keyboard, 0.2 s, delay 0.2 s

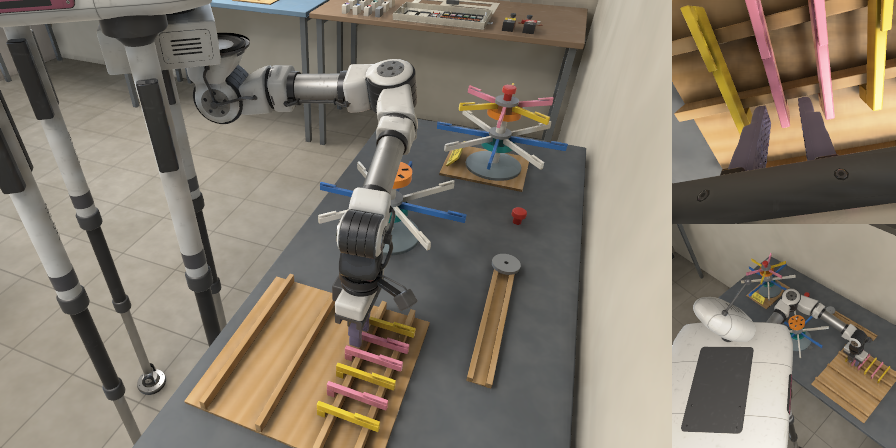R 37 697 590, 0 100 0, -38 0 -92, 28. Base. Camera 1538, 0 61 79, 100 1 0

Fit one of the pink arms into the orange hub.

> x28
